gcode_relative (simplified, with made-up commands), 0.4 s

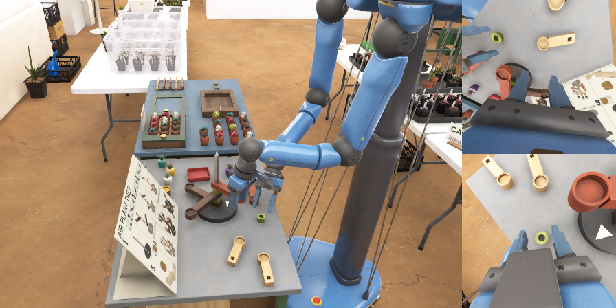R 371 95 69, 36 51 -78, 82 -57 0, 51. L 489 188 191, 12 -13 -98, 74 68 0, 42. Base. Camera 687 1136 989, -15 -83 -53, -99 16 2

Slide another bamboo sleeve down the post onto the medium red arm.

T1 G91 G1 X0.5 Y-0.2 Z-38.5
